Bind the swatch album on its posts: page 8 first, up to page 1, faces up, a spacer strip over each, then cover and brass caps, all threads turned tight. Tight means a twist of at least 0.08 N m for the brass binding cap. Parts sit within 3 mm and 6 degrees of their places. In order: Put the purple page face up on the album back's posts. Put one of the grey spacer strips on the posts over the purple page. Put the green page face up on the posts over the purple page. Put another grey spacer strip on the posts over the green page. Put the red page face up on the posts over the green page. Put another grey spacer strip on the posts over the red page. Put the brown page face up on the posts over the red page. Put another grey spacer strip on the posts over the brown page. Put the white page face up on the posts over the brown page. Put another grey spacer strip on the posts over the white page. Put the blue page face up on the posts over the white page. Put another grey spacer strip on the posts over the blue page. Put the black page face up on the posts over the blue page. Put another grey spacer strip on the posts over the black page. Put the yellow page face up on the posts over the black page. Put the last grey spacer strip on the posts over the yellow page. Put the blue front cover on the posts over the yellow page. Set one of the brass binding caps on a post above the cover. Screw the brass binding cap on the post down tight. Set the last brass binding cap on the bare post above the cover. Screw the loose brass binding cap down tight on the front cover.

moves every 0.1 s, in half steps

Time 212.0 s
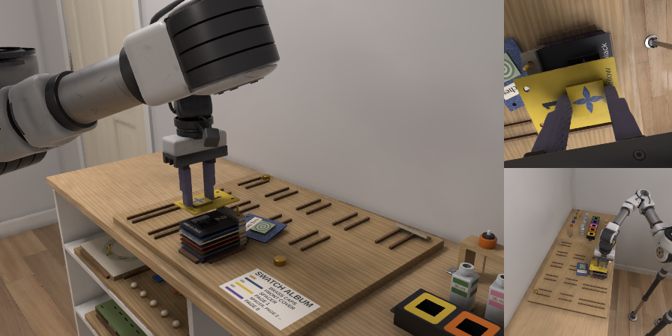C518 R473583451500600500423500436037e494506364

hold
hold
R502500498
R504502494
R506502490498500498500
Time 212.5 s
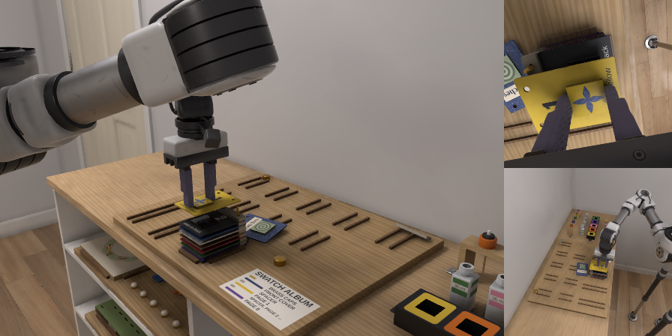C518 R474583450500600500423500436037e493506363

R506502490
R506502490
R506502490
R508502490
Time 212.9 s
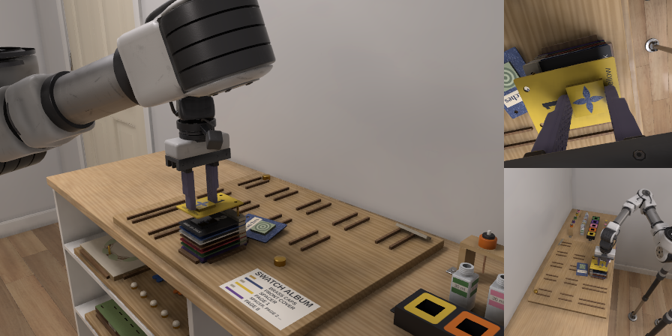C518 R475584448501600499423500436037e492505362

R506504490
R504506494
R500508498
R500508500
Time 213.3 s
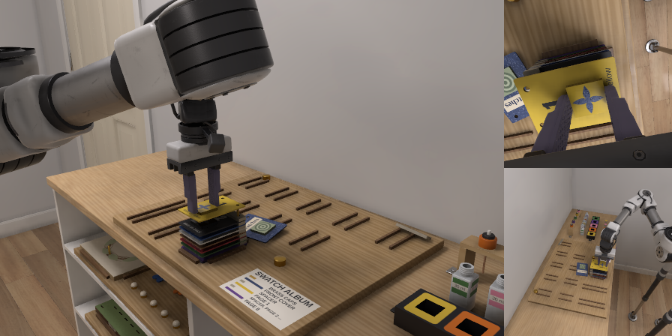C518 R476585447501600499423500436037e492506360

R500510500
R500512500
R500512500
hold
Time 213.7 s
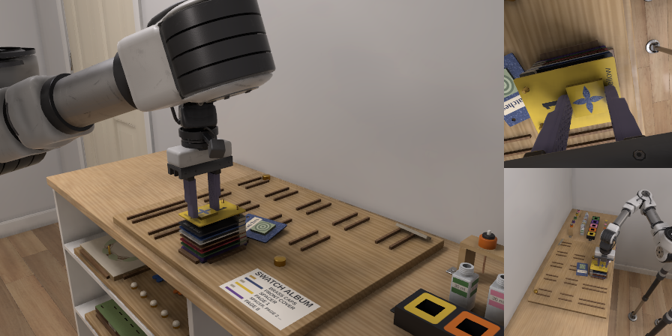C518 R476587447501600499423500436037e493507361

hold
hold
R500504502
R500510502
R500512500
